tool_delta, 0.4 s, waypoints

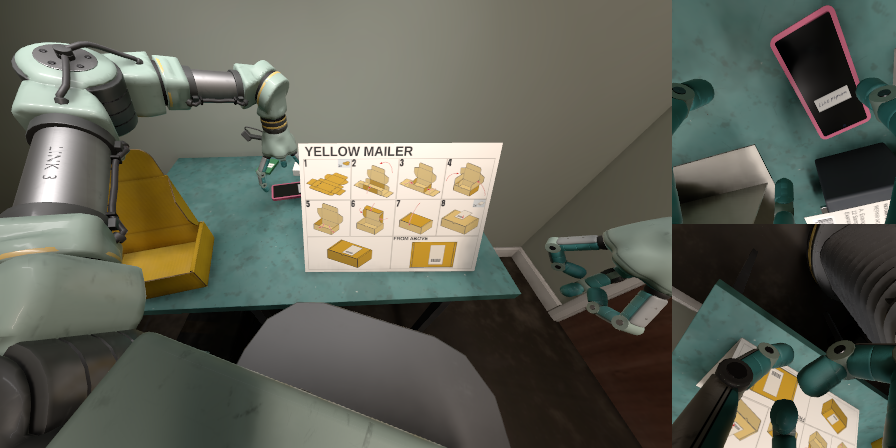R 363 329 151, -13 99 6, -97 -11 -23, 9, tips 0 0 147, 16 10 109, -16 10 108. L -148 404 532, -1 100 3, -22 -4 97, 116, tips 0 67 147, 57 -33 147, -57 -33 147. Base. Head 17 49. Camera 503, 0 75 66, 100 0 0

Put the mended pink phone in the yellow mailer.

R500500500500500500501t500499500i499500501m500500500 L484528503498499502503t500501500i502499499m498499499 B500500500
